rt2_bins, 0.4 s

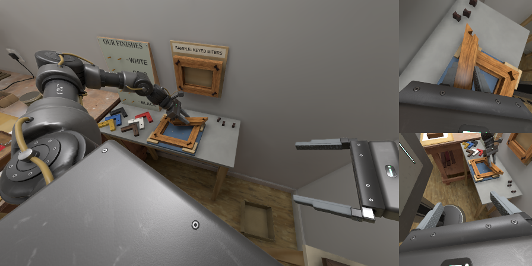R 326 -75 343, -8 79 -61, 97 20 14, 110. L 512 392 74, 35 -52 -78, -83 -56 0, 36. Camera 113 42 611, 52 34 -78, 55 -83 0

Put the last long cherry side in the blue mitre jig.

0 128 128 128 128 128 128 0 129 158 125 128 128 77 254
